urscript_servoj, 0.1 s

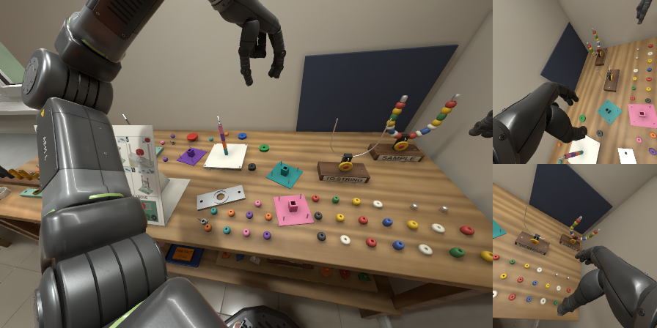R joints 127 37 -86 99 -92 83 -130, 518 -101 273, 0 0 -100, 96 26 0, 96, tips 15 -12 123, 21 106 124, 4 106 125, -13 107 122, -28 104 102. L joints 153 60 -102 97 106 -87 24, 458 293 356, 0 1 -100, -96 27 0, 54, tips 15 -12 124, 24 -81 126, 6 -81 125, -10 -40 66, -21 -40 59. Torso joints 192. Base. Head 40 36. Camera 135 57 461, 52 52 -68, 63 -77 -10
servoj([2.2171, 0.6386, -1.4990, 1.7362, -1.6034, 1.4418, -2.2681]) # right
rq_move(0) # right
set_thumb([0.015, -0.012, 0.123]) # right
set_index([0.021, 0.106, 0.124]) # right
set_middle([0.004, 0.106, 0.125]) # right
set_ring([-0.013, 0.107, 0.122]) # right
set_little([-0.028, 0.104, 0.102]) # right
servoj([2.6643, 1.0414, -1.7816, 1.6897, 1.8586, -1.5233, 0.4140]) # left
rq_move(111) # left
set_thumb([0.015, -0.012, 0.124]) # left
set_index([0.024, -0.081, 0.126]) # left
set_middle([0.006, -0.081, 0.125]) # left
set_ring([-0.010, -0.040, 0.066]) # left
set_little([-0.021, -0.040, 0.059]) # left
set_torso([0.192])
set_base([0.000, 0.000, 0.0000])
set_head([0.6975, 0.6297])

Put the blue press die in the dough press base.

servoj([2.2180, 0.6388, -1.4984, 1.7371, -1.6030, 1.4425, -2.2676]) # right
servoj([2.6240, 1.0824, -1.8338, 1.7300, 1.7193, -1.5051, 0.5365]) # left
set_head([0.6959, 0.6294])
